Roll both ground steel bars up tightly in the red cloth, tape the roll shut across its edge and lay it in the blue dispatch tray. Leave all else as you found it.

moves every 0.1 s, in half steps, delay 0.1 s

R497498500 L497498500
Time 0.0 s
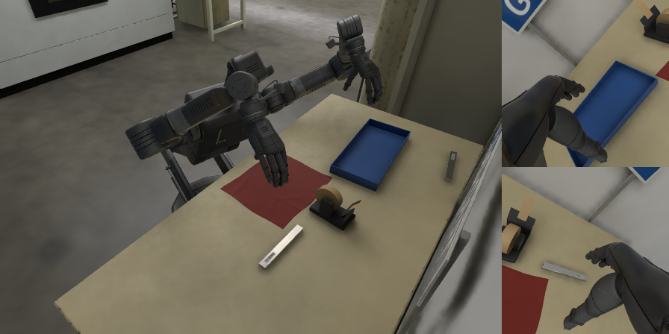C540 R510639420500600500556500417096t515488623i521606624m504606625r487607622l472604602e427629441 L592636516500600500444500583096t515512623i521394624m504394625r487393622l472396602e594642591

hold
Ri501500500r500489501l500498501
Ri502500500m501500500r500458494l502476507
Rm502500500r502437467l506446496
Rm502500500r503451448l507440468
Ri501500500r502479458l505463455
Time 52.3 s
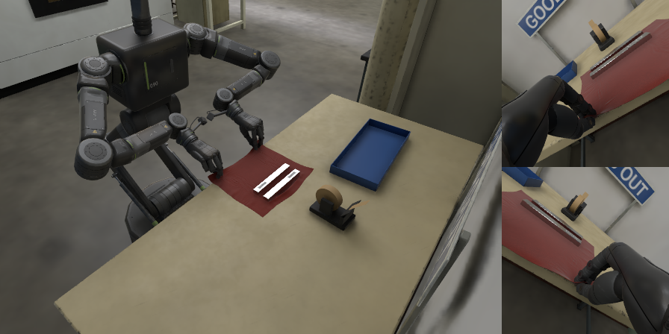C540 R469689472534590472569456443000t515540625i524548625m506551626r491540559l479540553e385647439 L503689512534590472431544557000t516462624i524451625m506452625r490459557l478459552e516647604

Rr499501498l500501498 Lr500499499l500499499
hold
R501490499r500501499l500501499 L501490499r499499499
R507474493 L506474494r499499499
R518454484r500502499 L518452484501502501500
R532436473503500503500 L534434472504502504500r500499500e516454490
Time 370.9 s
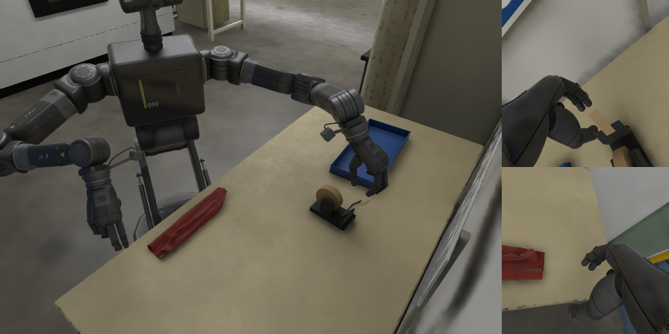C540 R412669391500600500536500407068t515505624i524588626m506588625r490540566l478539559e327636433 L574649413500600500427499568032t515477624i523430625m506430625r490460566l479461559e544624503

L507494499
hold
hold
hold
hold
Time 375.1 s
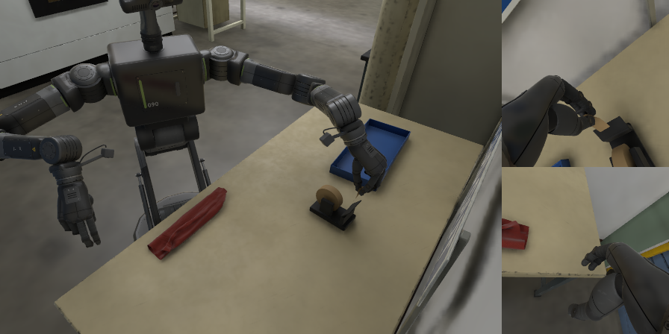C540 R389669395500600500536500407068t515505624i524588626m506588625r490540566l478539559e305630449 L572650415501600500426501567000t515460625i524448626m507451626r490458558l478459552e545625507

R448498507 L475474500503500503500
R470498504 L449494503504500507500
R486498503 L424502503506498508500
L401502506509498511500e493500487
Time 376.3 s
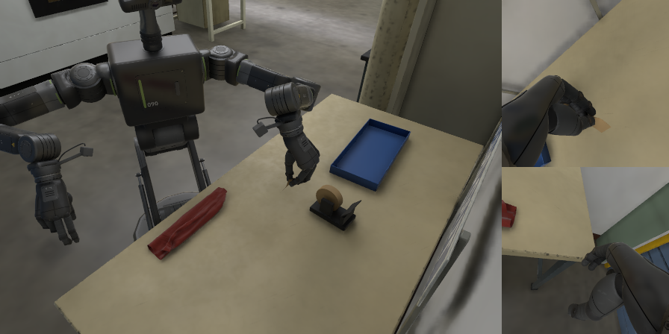C540 R379669396500600500535500406068t515505624i524588626m506588625r490540566l478539559e300627455 L519647418482597515426477563000t515460625i524448626m507450627r490458557l478459552e538622494

L384502506510498513500e476448468
L385502508510500513500e472448466
L385502508510500513500e466446466
L384502506511498514500e457466458
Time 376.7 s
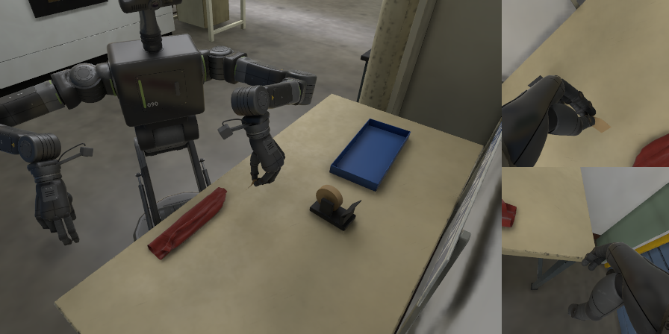C540 R379669396500600500535500406068t515505624i524588626m506588625r490540566l478539559e300626455 L496648419474594521428466560000t515460625i524448626m508450627r490458557l478459552e532612487

L384502506510498513500e452474455
L384504506510498513500e449480455
L385500505510498513500e445482456
L388508508510498513500
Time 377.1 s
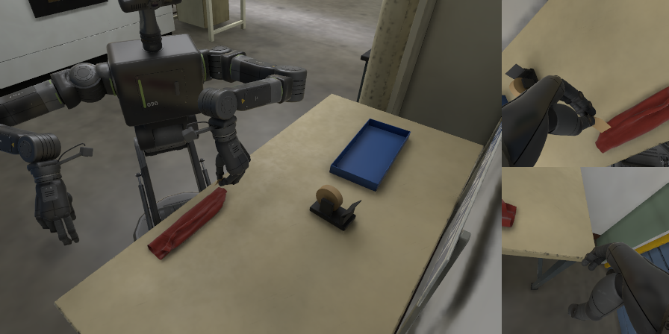C540 R379669396500600500535500406068t515505624i524588626m506588625r490540566l478539559e300626455 L472649420466590527430456557000t515460625i524448626m508450627r490458557l478459552e522607478

L388514508510498513500
L412538506507498510500
L445568504504498507500
L477578503
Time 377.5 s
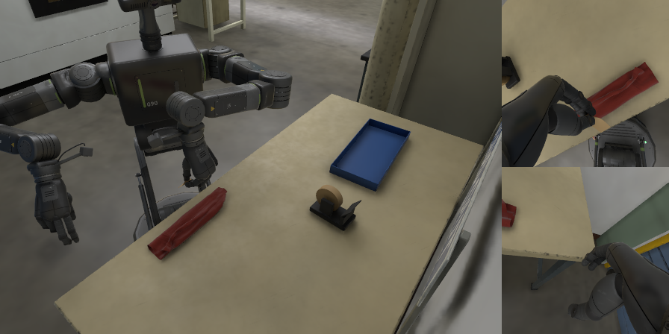C540 R379669396500600500535500406068t515505624i524588626m506588625r490540566l478539559e300626455 L452654421460586532433448553000t515460625i524448625m508450627r490458557l478459552e513612471

L497562503
L501536504
L503516503
hold
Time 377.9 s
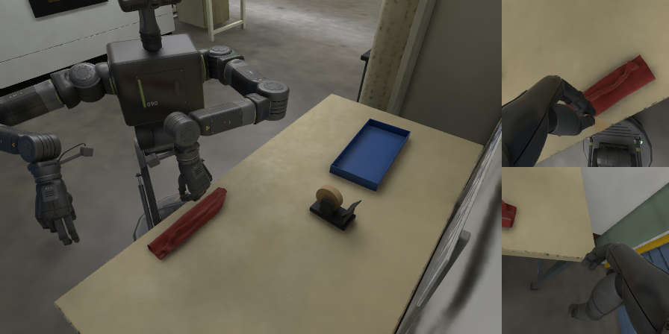C540 R379669396500600500535500406068t515505624i524588626m506588625r490540566l478539559e300626455 L450665421459585533433447552000t515460625i524448626m508450627r490458557l478459552e513617471

L501498501
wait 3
R503496503
L503498503
hold
hold
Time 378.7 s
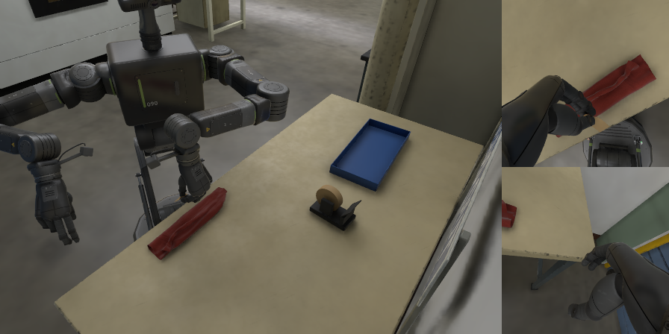C540 R380669396500600500535500406068t515505624i524588626m506588625r490540566l478539559e301626455 L450666421459585532433447552000t515460625i524448626m508450627r490458557l478459552e513617471

hold
L500514503
L503532503
L507546499500498500500e503518500
L513546493
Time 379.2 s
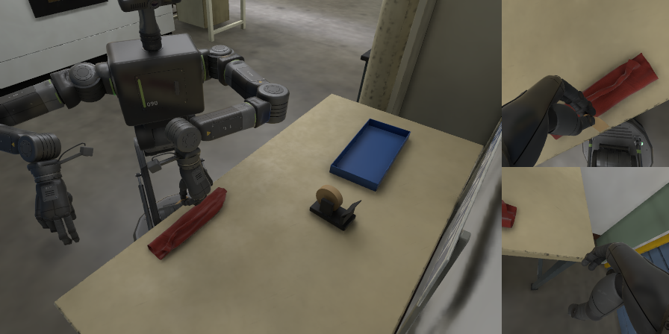C540 R380669396500600500535500406068t515505624i524588626m506588625r490540566l478539559e301627455 L451671421459585532433447552000t515460625i524448626m508450627r490458557l478459552e513620472

L521536487499498499500
L527524484497498497500
L528520483496500496500
L525522483
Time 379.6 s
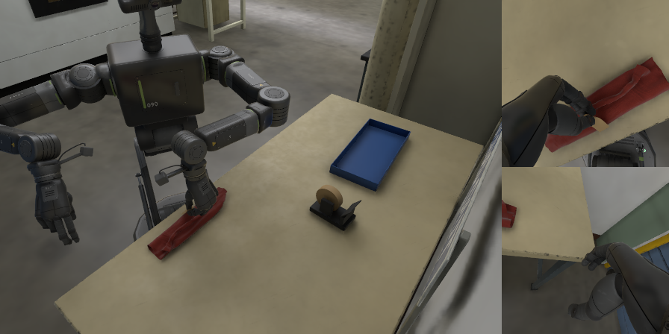C540 R380669396500600500535500406068t515505624i524588626m506588625r490540566l478539559e300627455 L455678417460586531431449552000t515460625i524448626m508450627r490458557l478459552e514622472

L523524486499500499500
L517522489
L510514496
hold
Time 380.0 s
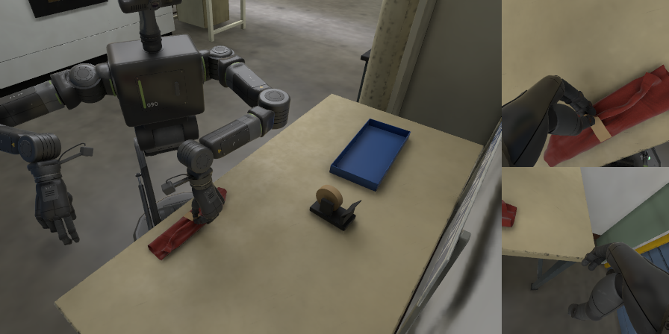C540 R380669396500600500535500406068t515505624i524588626m506588625r490540566l478539559e300627455 L459682415460586531431450552000t515460625i524448626m508450627r490458557l478459552e515625472

hold
hold
L501498501491500492500t500492497i499503499m499504497r500500501l500500501
L501496501486500483500t500500498i500496500m499495498r500501504l501501503
L497496506484500479500t500510499i500487500m500485500l500501503
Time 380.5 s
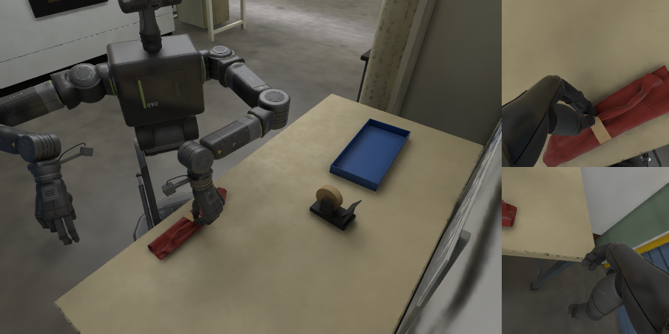C540 R380669396500600500535500406068t515505624i524588626m506588625r490540566l478539559e300627455 L459682415463589528429454554000t515460625i524448625m507450626r490458558l478459553e514624472

L493494507487500482500t500514500i500485501m499483500r500501507l500502505
L492496509486500483500i500486500m499485500l500501504
L494496509486500483500i500491499m499491499r500501503l501501504
L493498510486500480500r500500501
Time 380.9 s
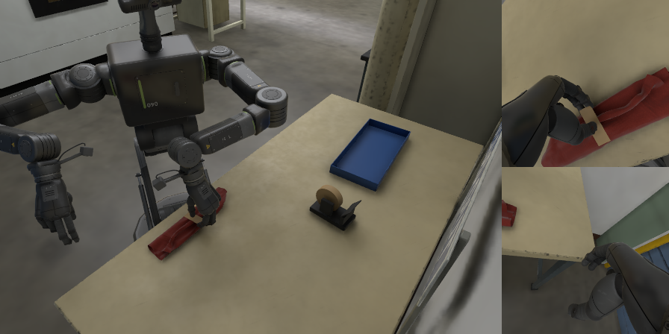C540 R379669396500600500535500406068t515505624i524588626m506588625r490540566l478539559e301627455 L458682415475595519424469558026t515473625i524432626m506432625r490460565l478461558e513622471

L490498510484500479500i501500500m500501500e480482489
L490498510483500477500i500502501
L490500510480500475500i500503500m500503500
L490504510477500469500
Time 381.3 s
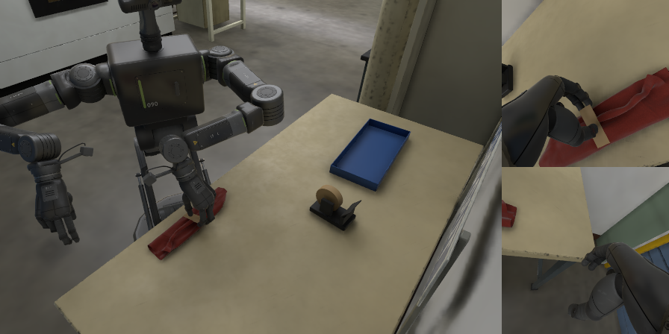C540 R379669396500600500535500406068t515505624i524588626m506588625r490540566l478539559e301627455 L457682416490599508421487560028t515474625i524431626m506431625r490460566l479461560e508619468

L490504510473500465500i500501500
L492506509472500463500
L493506507473500465500t500502499i500497500m500497500
L497506506480500475500t500508499i500492500m500491500
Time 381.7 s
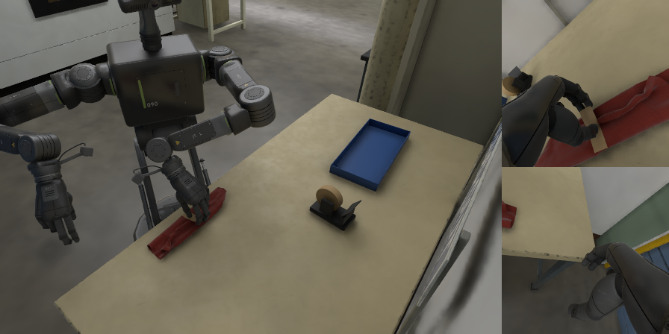C540 R379669396500600500535500406068t515505624i524588626m506588625r490540566l478539559e301627455 L456684417513599489422517560027t515474625i524432625m506432625r490460566l479461560e499619464

L503504503t500511500i500490500m500490500
L508504500500500500500t500512500
L508504497506500506500t500513501
L508504497507500507500t499513501
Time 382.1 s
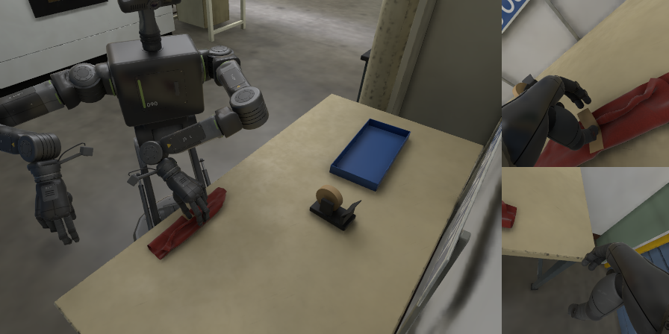C540 R380669396500600500535500406068t515505624i524588626m506588625r490540566l478539559e301627454 L456684417521596483423527558041t516479623i524422625m506422625r490460566l479461560e498619464

L507504499507500507500t499512501
L507504499506500506500t499511501e506496503
L507506499504500504500
L506506500503500503500
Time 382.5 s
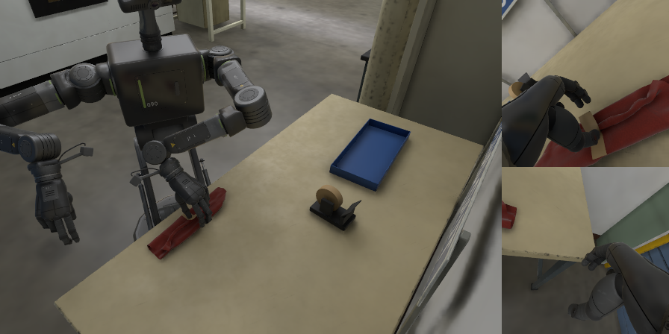C540 R380669396500600500535500406068t515505624i524588626m506588625r490540566l478539559e301627455 L457683416517598487422521559048t515485624i524422625m506422625r490460566l479461560e500618465

hold
hold
L504504501t500505500
L507502501
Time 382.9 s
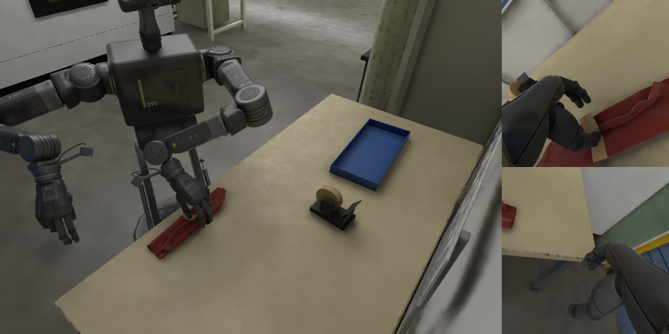C540 R379669396500600500535500406068t515505624i524588626m506588625r490540566l478539559e301627455 L458683415516598487422520559050t514487624i524422625m506422625r490460566l479461560e500618465

L507496501
L506488500t501502501
L507484499t500500501
L510482496t500495500
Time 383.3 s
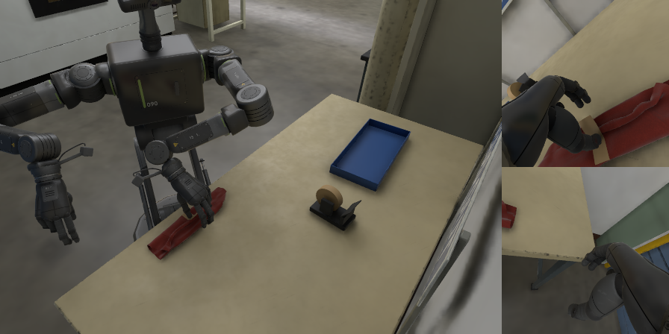C540 R380669396500600501535500406068t515505624i524588626m506588625r490540566l478539559e301627455 L459682415516598488422520559054t515491625i524422625m506422625r490460566l479461560e501617465

L511490494t500494499
L511498494
L508508497t500498500
L506516500
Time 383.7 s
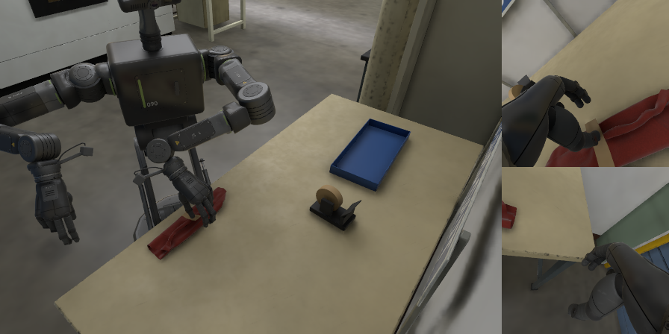C540 R380669396500600500535500406068t515505624i524588626m506588625r490540566l478539559e301627455 L461681413516598488422520559048t515485624i524422625m506422625r490460566l479461560e502617466

L501516501
L501512501
hold
L503502503
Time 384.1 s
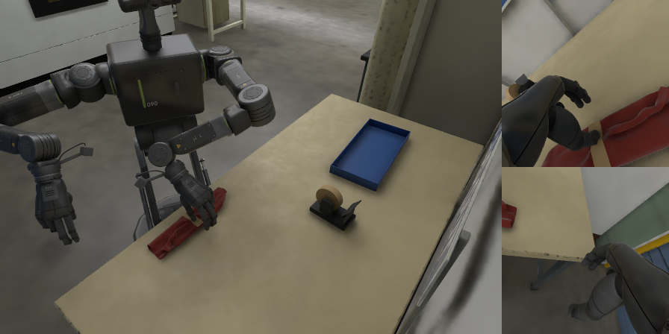C540 R379669396500600500535500406068t515505624i524588626m506588625r490540566l478539559e301627455 L461684413516598488422520559047t514484624i524422625m506422625r490460566l479461560e502618466

L503494503
L504486501
L508482497
L510484496
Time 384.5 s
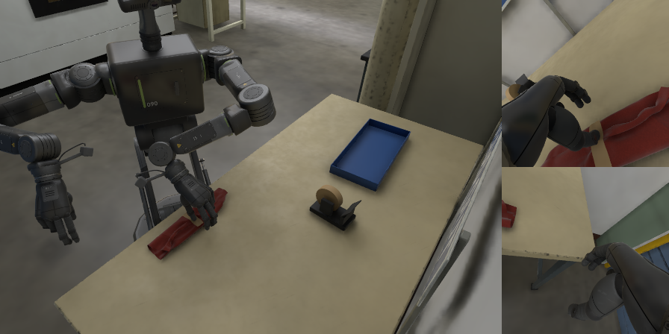C540 R380669396500600501535501406068t515505624i524588626m506588625r490540566l478539559e301627455 L461682413516598488422520559047t515484625i524422625m506422625r490460566l479461560e503617466

L511492494
L508500494e500494500
L506510497
L501514501
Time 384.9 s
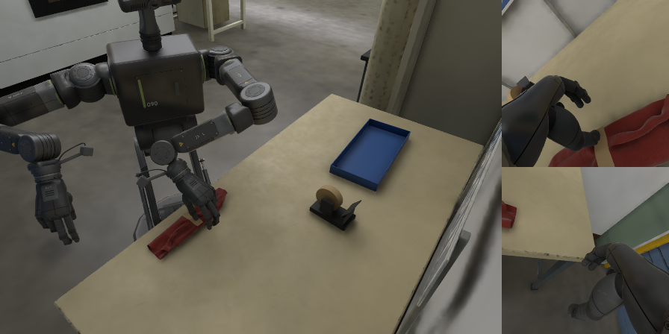C540 R380669396500600500535500406068t515505624i524588626m506588625r490540566l478539559e301627455 L463682411516598488422520559047t515484625i524422625m506422625r490460566l479461560e503616466

L501514504
L500508503
L501504501
hold
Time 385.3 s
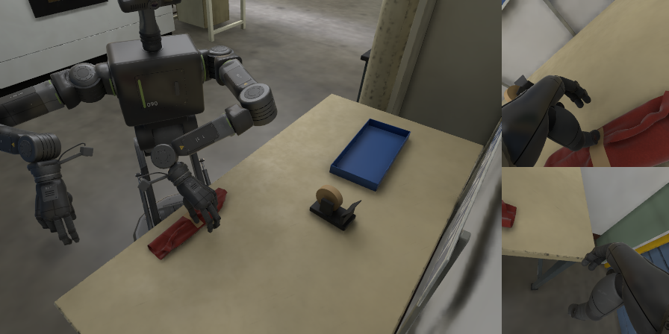C540 R380669396500600500535500406068t515505624i524588626m506588625r490540566l478539559e301627455 L463684411516598488422520559047t515484625i524422625m506422625r490460566l479461560e503618466

hold
hold
L499488504t500504500i500497500m500497500
L494478509501500501500t500511500i500492500m500492500
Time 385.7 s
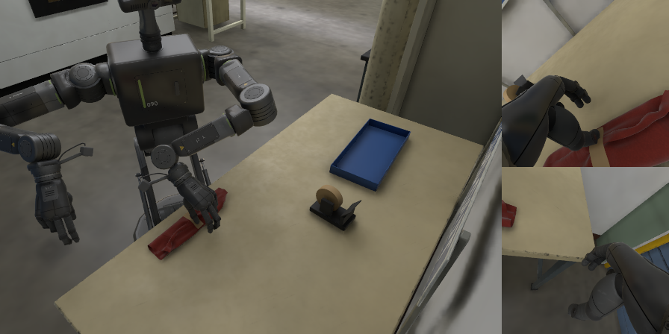C540 R380669396500600500535500406068t515505624i524588626m506588625r490540566l478539559e301627455 L463684411516598488422520559047t515484624i524421625m506421625r490460566l479461560e503617466

L480478517506500508500t500516499i500490500m500490500
L469486526510500513500t500509500
L461496531513500516500t500503500
L459502533511500514500t500499500e490504496
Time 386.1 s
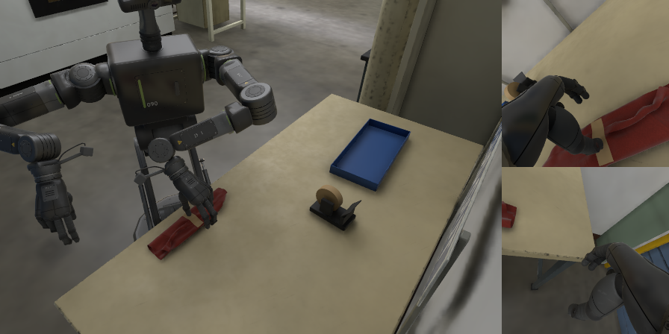C540 R379669396500600500535500406068t515505624i524588626m506588625r490540566l478539559e301627455 L457681416509599494421511560070t515497624i524412625m506412625r490460566l479461560e503617466

L468512527504500507500
L480518517499500499500t500499500
L490522510493500493500
L496520507491500492500t500496500i500503500m500503500
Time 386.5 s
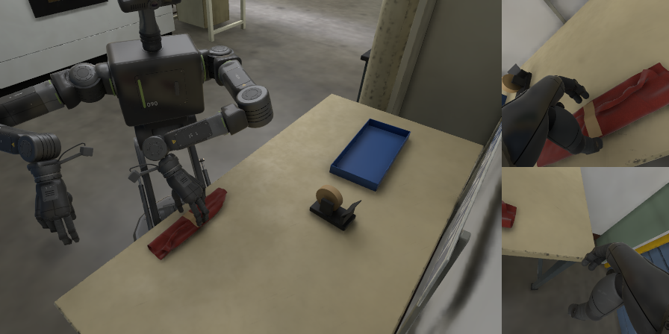C540 R379669396500600500535500406068t515505624i524588626m506588625r490540566l478539559e301627455 L452685419508600494421509560069t515496624i524412625m506411625r490460566l479461560e500619465

L497514506t500491500i500509500m500508500
L499508504500500500500t500488500i500512500m500512500
L500504503503500503500t500488500i500512500m500512500
L503504503504500504500t500499500i500501500m500501500
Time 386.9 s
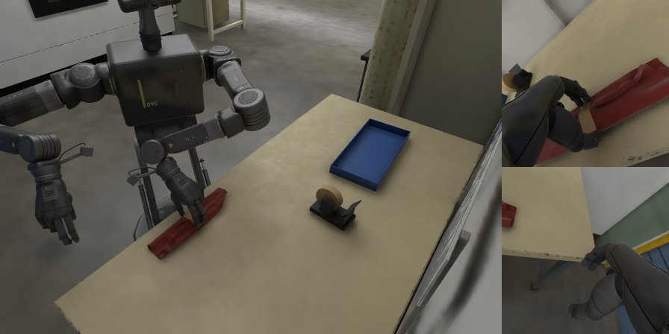C540 R379669396500600500535500406068t515505624i524588626m506588625r490540566l478539559e301627455 L452687420509599493421512560046t515484624i524424625m506423625r490460566l479461560e499621465

L503502503504500504500t501493499i499503499m500503499r500500499l500500499
L501502504503500506500t501486498i499507499m500506499r500500497l500500497
L500500503503500506500t501483497i499510499m500509498l501500497
Lt501483497r500500497
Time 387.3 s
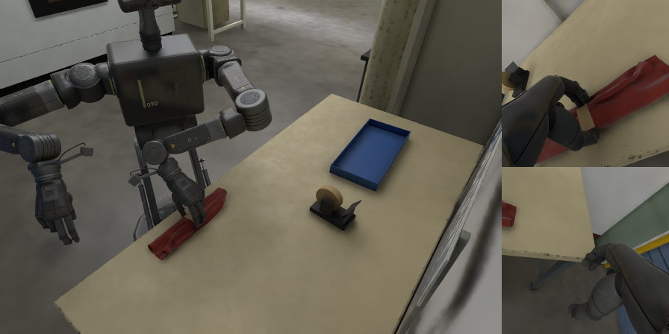C540 R380669396500600500535500406068t515505624i524588626m506588625r490540566l478539559e301627455 L452688420506600495421508560043t515482624i524424625m506423625r490460563l479461557e500621465

L501502501503500503500i499510499m500509498r500500497l501499497
hold
Lr500500497l500500498
Li499510498m500509498r499500497l500500498
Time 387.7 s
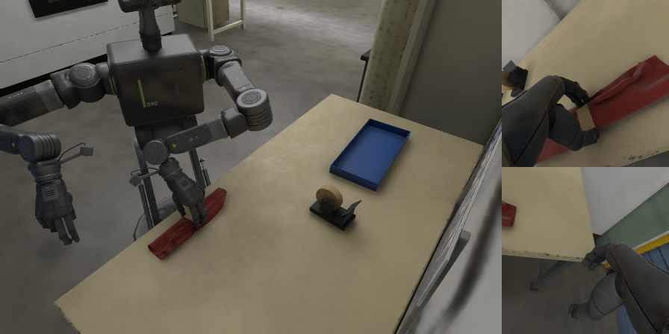C540 R379669396500600500535500406068t515505624i524588626m506588625r490540566l478539559e301627455 L452688420505600496421506560043t515482624i524424625m506424625r491460560l479460554e501621465

Lt501482496l500500498
Lr500499498l500499498
hold
Lr500499499l500499499
Lr499499499l500499499
R510498504499498499500t500498500i500503500m500502500 Lt501485498i499508499m500507499l500499500
R525500506500494497500 L500500503t501496500i500499500m500498500r500500503l501501502
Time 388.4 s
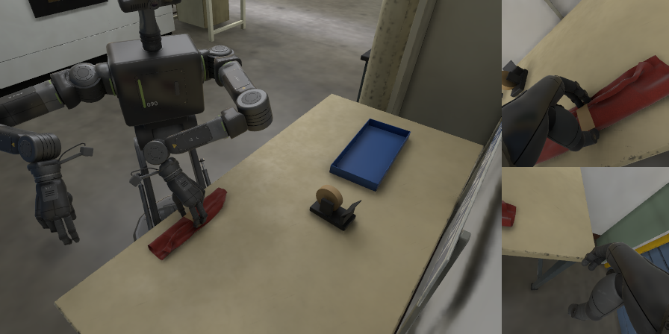C540 R380669396500600500535500406068t515505624i524588626m506588625r490540566l478539559e301627454 L452688420505600496421506560043t515482624i524425625m506424625r490459557l478459551e501621465

R551504508501486496500i500502500 L500498503t500509501i500489501m500489501r500501508l501502506
R576508511503480494500 L501496501t500514500i500486500m500486501l500501504
R595510515503476494500e545524452 L503484503t500515499i500487499m500487500l500501502
R606512518504472493500 L503468503t500508499i500494499m500494499r500500502l500500502
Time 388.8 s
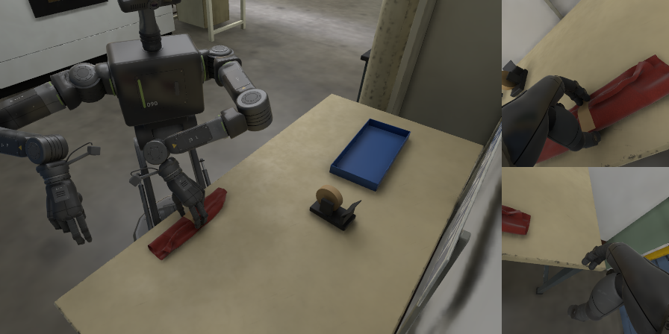C540 R391671397503600502545500411072t515503624i524590626m507590625r490540566l478539559e307631447 L452687420505600497421506561065t515492625i524413626m506412626r490460564l479460556e501621465

R612512518503470492500 L511460514497500503500t500502500i500499500m500499500r500500502
R613512519503470492500 L524462532493500507500e541476518
R613512519503470492500 L538470549489500511500l500500502e565480531
R613512519504472490500 L548478559486500514500e577488542
